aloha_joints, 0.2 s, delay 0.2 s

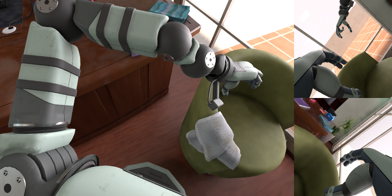R joints 146 63 24 61 17 -57 -89, 563 -479 915, 30 23 -93, 74 56 38, 62, tips 13 2 105, 20 77 106, 6 77 105, -8 34 55. L joints 118 19 84 113 35 14 -50, 437 -143 904, 21 -35 -91, -46 79 -41, 59, tips 12 -3 104, 20 -75 105, 5 -75 105, -9 -34 55. Torso joints 517. Camera 119 22 1236, 50 19 -84, 35 -94 0
[2.060, 0.327, 1.474, 1.973, 0.613, 0.253, -0.869, 0.74, 0.012, -0.003, 0.104, 0.020, -0.075, 0.105, 0.005, -0.075, 0.105, -0.009, -0.034, 0.055, 2.544, 1.101, 0.417, 1.069, 0.296, -0.991, -1.553, 0.77, 0.013, 0.002, 0.105, 0.020, 0.077, 0.106, 0.006, 0.077, 0.105, -0.008, 0.034, 0.055, 0.517]

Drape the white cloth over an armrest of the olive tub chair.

[2.136, 0.416, 1.512, 1.979, 0.735, 0.057, -0.846, 0.74, 0.012, -0.004, 0.104, 0.020, -0.075, 0.105, 0.005, -0.075, 0.105, -0.009, -0.034, 0.055, 2.541, 1.102, 0.417, 1.067, 0.295, -0.992, -1.553, 0.77, 0.013, 0.002, 0.105, 0.020, 0.077, 0.106, 0.006, 0.077, 0.105, -0.008, 0.034, 0.055, 0.517]
